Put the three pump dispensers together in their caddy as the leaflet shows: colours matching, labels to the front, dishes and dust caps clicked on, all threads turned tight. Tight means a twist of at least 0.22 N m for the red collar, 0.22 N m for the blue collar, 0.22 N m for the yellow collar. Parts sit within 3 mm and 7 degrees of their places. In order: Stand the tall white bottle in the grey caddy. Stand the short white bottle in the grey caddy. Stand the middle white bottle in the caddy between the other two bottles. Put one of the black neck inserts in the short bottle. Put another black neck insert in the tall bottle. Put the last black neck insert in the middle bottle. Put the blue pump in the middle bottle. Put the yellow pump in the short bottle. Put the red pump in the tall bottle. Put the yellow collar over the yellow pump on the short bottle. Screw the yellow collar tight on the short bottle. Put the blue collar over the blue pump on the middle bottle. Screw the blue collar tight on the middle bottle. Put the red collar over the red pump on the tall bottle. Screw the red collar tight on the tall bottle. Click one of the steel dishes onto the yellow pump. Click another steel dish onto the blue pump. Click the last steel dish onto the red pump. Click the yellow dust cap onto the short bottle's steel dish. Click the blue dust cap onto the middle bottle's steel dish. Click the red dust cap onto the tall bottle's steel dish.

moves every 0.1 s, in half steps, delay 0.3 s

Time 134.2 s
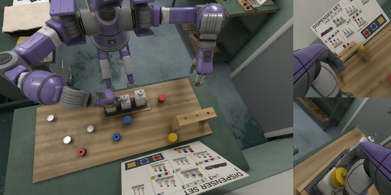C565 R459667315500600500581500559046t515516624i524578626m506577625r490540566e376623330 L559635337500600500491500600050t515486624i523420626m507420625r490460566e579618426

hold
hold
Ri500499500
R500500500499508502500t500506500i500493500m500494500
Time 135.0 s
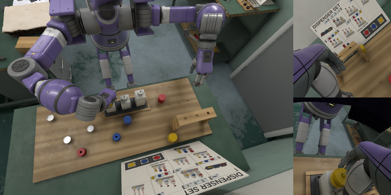C565 R459667316500600500537500593043t515518624i524576626m506576625r490540566e391623326 L559635337500600500491500600050t515486624i523420626m507420625r490460566e579618426

R498502499500596500500t504524493i498491496m499491495r500500497
R498502499500604500500t504530491i498487496m499486495r500500497
R498500499500608500500t504527491i498486496r500500497e424476540
R498500499499604498500t504528491i498484496m500485495r500500497
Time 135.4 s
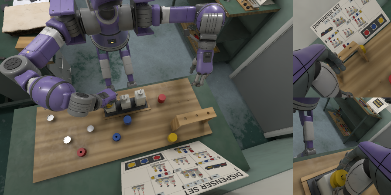C565 R459667316499600499567501574036t514520625i524570626m506572626r490540566e381623328 L559635337500600500491500600050t515486624i523420626m507420625r490460566e579618426

R500500500499602498500r500500497
R499500502501598498500r500500497
R499500502500594500500
R499502502500594500500m500485495r500501497e509490496
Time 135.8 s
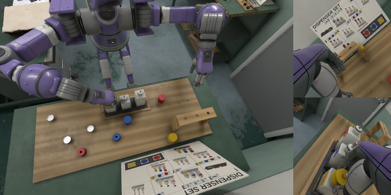C565 R459667315499600500599501510033t515523624i524571625m506572625r490540562e367619336 L559635337500600500491500600050t515486624i523420626m507420625r490460566e579618426

R502502501498602499500
R502500501498606499500
R502500499498606499500r500501499
R501500498500608500500e594470463
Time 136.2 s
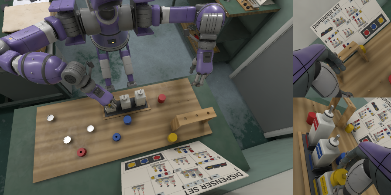C565 R459667316499600500584501446033t515523624i525571625m506572625r490541558e364614338 L559635337500600500491500600050t515486624i523420626m507420625r490460566e579618426

R502500499499608502500e606460466
R500500500499608502500e612464474
R502500501499608502500e614452487
R501500498499608502500e610442501
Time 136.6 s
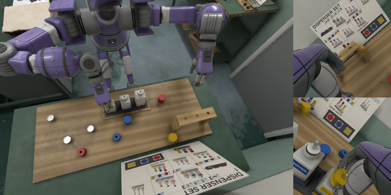C565 R459667316500600500525500403033t515523624i525570625m506572625r490542556e378611332 L559635337500600500491500600050t515486624i523420626m507420625r490460566e579618426

R501500498499610504500e607434512
R500500500499584502500e575456514
R500498500499544502500
R498500499
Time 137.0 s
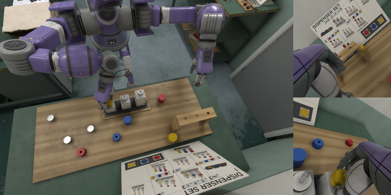C565 R459667316500600500461500408033t515523624i525570625m506571625r490542556e399602329 L559635337500600500491500600050t515486624i523420626m507420625r490460566e579618426

hold
hold
R498500499499498502500t502515497i498492499m500493498
R498500499499496502500t500501500i500501500m500499500
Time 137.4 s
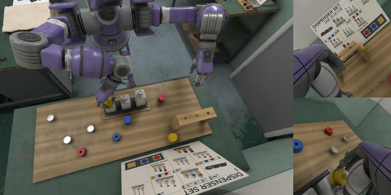C565 R460667316500600500422500437033t515523624i525570625m506571625r490542556e409596330 L559635337500600500491500600050t515486624i523420626m507420625r490460566e579618426

R498500499498494499500t500499500m500501500
R500500500498492499500t500499500i500502500m500502500
R500500500500484500500t500499500i500502500m500502500
R500500500500468500500t500498500i500503500m500503500
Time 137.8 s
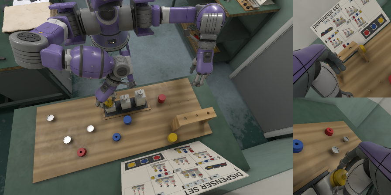C565 R459667316499600500423499436036t515520624i525571626m506572626r490542556e409596330 L559635337500600500491500600050t515486624i523420626m507420625r490460566e579618426

R500500500500438500500t500495500i500505500m500504500r500499504
R500500500500410500500t500496500r500499505e429492508
R498500501502396501500t500499500i499502500r500499505
R498500501502392501500r500499505
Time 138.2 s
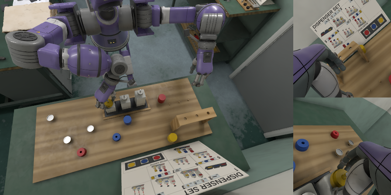C565 R459667316500600499435499424042t515518625i525574626m506575626r490542556e406596330 L559635337500600500491500600050t515486624i523420626m507420625r490460566e579618426

R500500500501390498500r500499505e388524521
R500500500501392498500
R498498501501392498500e396530534
R498500499501394498500
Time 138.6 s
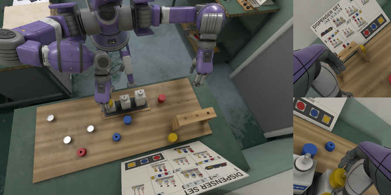C565 R459667316499600500502500400047t515516624i524577626m506578626r490540563e390597332 L559635337500600500491500600050t515486624i523420626m507420625r490460566e579618426

R499498498501402498500
R501500498502412499500
R501500496502418499500
R501498496501418496500e488552492
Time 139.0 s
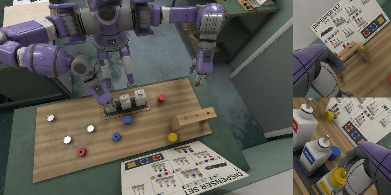C565 R459667316499600499571500429046t515516624i524577626m506578626r490540566e370602338 L559635337500600500491500600050t515486624i523420626m507420625r490460566e579618426

R501498498501418498500e499572481
R499502498500410500500
R501502498502400501500
R502500499502394501500
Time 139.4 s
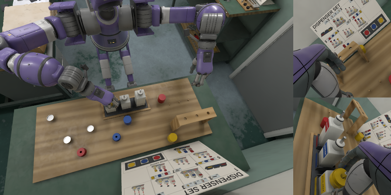C565 R459667316499600499598500481046t515516625i524577626m506578626r490540566e365609339 L559635337500600500491500600050t515486624i523420626m507420625r490460566e579618426

R502500501500390500500
R502500501500390500500
R502500501500396500500e593504467
R502500501500426500500
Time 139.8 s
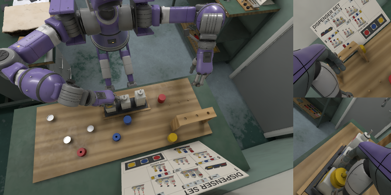C565 R459667315499600500587501550046t515516625i524577626m506578626r490540566e372620333 L559635337500600500491500600050t515486624i523420626m507420625r490460566e579618426

R501500498499466502500
R498502499
hold
Rt500502500i500498500m500498500
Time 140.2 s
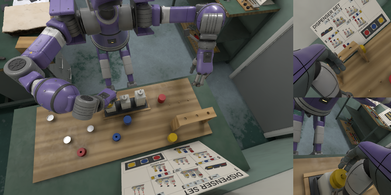C565 R460667316501600500543499590046t515516625i524577626m506578626r490540566e388622326 L559635337500600500491500600050t515486624i523420626m507420625r490460566e578618426

R500500500499506502500t500507500i500492500m500492500
R500500500500516500500t500512500i500487500m500487500
R500500500500532500500t500512500i500487500m500487500
R499502498500550500500t501504499i499498499m500498498
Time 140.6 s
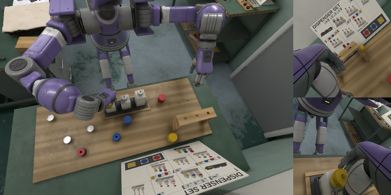C565 R459667316500600500542500591044t515517625i524576626m506576626r490540566e389623326 L559635337500600500491500600050t515486624i523420626m507420625r490460566e579618426

R499502498500570500500t502516496i498495498m500494496r500500498e438494521
R497504497498590499500t504527491i498490496m500490494r500500497
R498502499498602499500t504529491i498486496m499486495r500500497e418478539
R498500499500608500500i498485496r500500497
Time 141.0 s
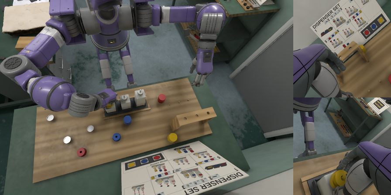C565 R459667316499600500565500576036t514520625i524571626m506571626r490540566e384623328 L559635337500600500491500600050t515486624i523420626m507420625r490460566e579618426

R498500501500604500500t503526492r500500497
R499500502499598498500r500500497
R499500502499588498500r500500497
R500500500501578498500
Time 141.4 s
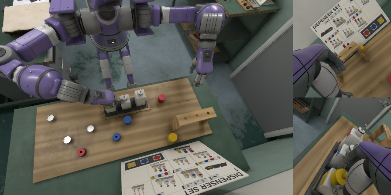C565 R459667316499600500599501516034t515523624i524571626m505572625r490540562e369619334 L559635337500600500491500600050t515486624i523420626m507420625r490460566e579618426

R500500500500570500500r500501498e503474503
R500500500500568500500
R500500500498568499500
R500502500500568500500i498485496r500501499
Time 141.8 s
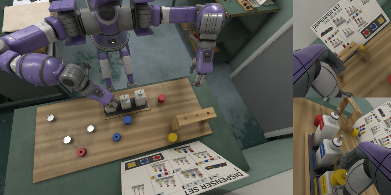C565 R459667316500600500591500458034t515523624i524571625m505571625r490540558e364614339 L559635337500600500491500600050t515486624i523420626m507420625r490460566e579618426

R500502500500568500500
R500502500500568500500e552478478
R500502500499570502500r500501499
R500502500499570502500t509526492m500485495
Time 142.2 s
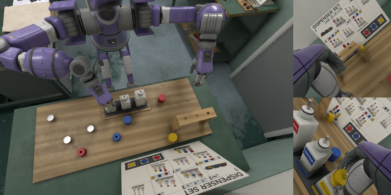C565 R459667316500600500561500421034t513523624i525571625m506572625r490542557e368610337 L559635337500600500491500600050t515486624i523420626m507420625r490460566e579618426

R501502498500560500500
R500500500500500500500t514527492
Rt517528492
hold
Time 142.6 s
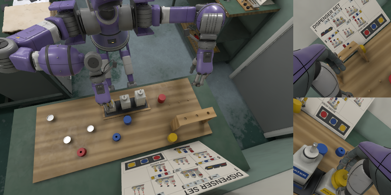C565 R460667316500600499518499402033t507523623i525569625m507572626r490543556e379607332 L559635337500600500491500600050t515486624i523420626m507420625r490460566e579618426

hold
hold
hold
Rt513527492m499487495 L496500499
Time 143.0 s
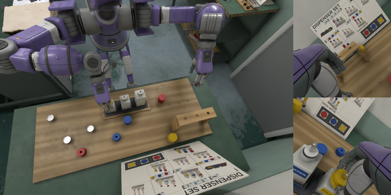C565 R459667316500600499524500403033t511522624i525570625m507571625r490543556e379607332 L559635337500600500491500600050t515486624i523420626m507420625r490460566e579618426

R500500500500500500500t507513498i498494499m499493498 L479506486t500506500i500494500m500494501
R500500500500498500500t499500500i500501500m500500501 L456512471500498500500t500508500i500493500m500493501
Rt500499500m500501500 L430522453500496500500
R498500499t500499500i500501500m500502500 L414528444500494500500
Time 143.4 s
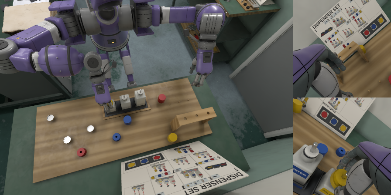C565 R460667316500600500525500403034t511522624i525570625m507571625r490543556e379607332 L558635337500600500491500600051t515486624i523420626m507420625r490460566e579618426

Rt501499500i500502500m500502500 L409530440
Rt501497500i500503500m500503500 L408532438500496500500e477480414
Rt502493500i499508500m500506500r500498504 L410532438500494500500
R500494500t503494500i499506500m500505499r500499505 L410532438498494499500
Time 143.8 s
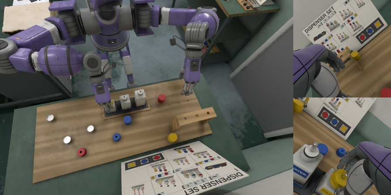C565 R459667316500600500526500403038t510520624i525572625m507574626r490543556e378607332 L544639327500600500488500599065t515493624i523414626m507414626r490460566e577616416

R494474498t503497500r500499505e493482508 L410534438498496499500
R485452494500498500500r500499506e478472519 L409538440500496500500
R457440483500496500500r500499505 L409538440500494500500
R426442474500494500500 L411542441498494499500
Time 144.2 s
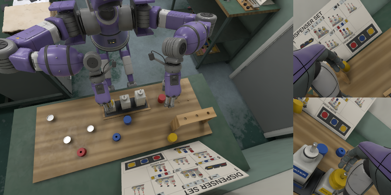C565 R459666316499600500525500403050t513514624i524579625m507579625r490541560e378607332 L525646315500600500485500599065t515493624i523414626m507413626r490460566e572613397

R408442467501492498500 L411544441498496499500e436506421
R404444464501490498500 L413550441498496499500e432512426
R406448464500492500500e419532558 L417550442498496501500e428516433
R402450463500492500500 L417558442499494502500e423526434
